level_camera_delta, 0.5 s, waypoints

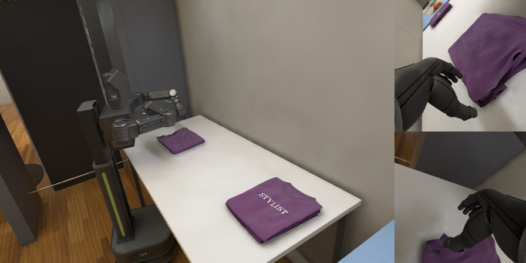R -411 686 1766, 0 100 -1, 12 1 99, 60, tips 13 3 105, 18 75 105, 3 75 105, -11 76 102, -23 78 91. L -225 686 1857, 0 100 0, -47 0 88, 60, tips 13 -3 105, 18 -75 105, 4 -76 105, -11 -76 102, -23 -77 91. Base. Camera 804, -5 41 91, 99 12 0

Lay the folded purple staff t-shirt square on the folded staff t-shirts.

R515495471500512499493t500504500i500497500m500498500r500497500l500497501 L511497481500500500488t501489500i500506500m500504500r500503500l500502501 B500501500
